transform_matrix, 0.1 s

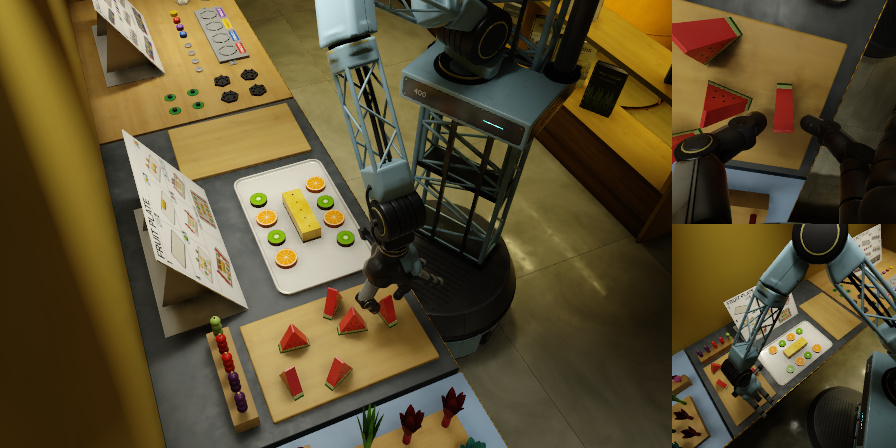R 622 167 80, -1 0 -100, -94 33 1, 39, tips 0 -33 176, 30 121 160, 0 30 178, -30 121 160. Base. Camera 1249 510 1129, -52 -41 -75, -62 79 0
matrix: -0.332 -0.943 -0.007 0.622 -0.943 0.332 0.000 0.167 0.002 0.006 -1.000 0.080; gripper: 0.039; thumb: 0.000 -0.033 0.176; index: 0.030 0.121 0.160; middle: 0.000 0.030 0.178; ring: -0.030 0.121 0.160
base: 0.000 0.000 0.000

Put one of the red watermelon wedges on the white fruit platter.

matrix: -0.333 -0.943 -0.005 0.622 -0.943 0.333 0.000 0.167 0.002 0.005 -1.000 0.081; gripper: 0.031; thumb: 0.000 -0.029 0.176; index: 0.030 0.124 0.157; middle: 0.000 0.025 0.178; ring: -0.030 0.125 0.157
